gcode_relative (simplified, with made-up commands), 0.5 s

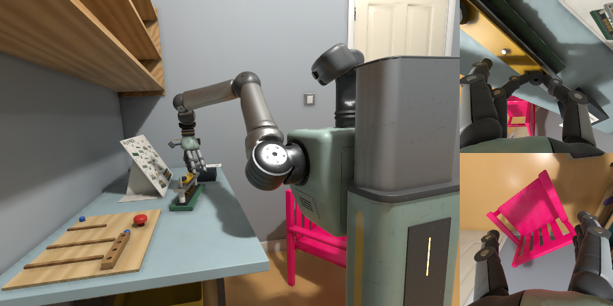R 485 -430 134, 0 0 -100, 0 100 0, 126, tips 0 -75 145, 23 74 147, 0 74 147, -23 74 147. L 541 399 119, -1 0 -100, 94 33 -1, 19, tips 0 19 145, 23 -78 145, 0 -18 147, -23 -87 141. Base. Camera -491 492 338, 95 -26 -15, -27 -96 -6

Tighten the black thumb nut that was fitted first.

T2 G91 G1 X0.0 Y0.0 Z0.0 A0.0 B0.0 C0.0 S34.8
T2 M100 (thumb) 0.0 10.9 1.2
T2 M100 (index) 0.0 -15.3 -9.1
T2 M100 (middle) 0.0 -13.1 2.3
T2 M100 (ring) 0.0 -7.6 -5.8
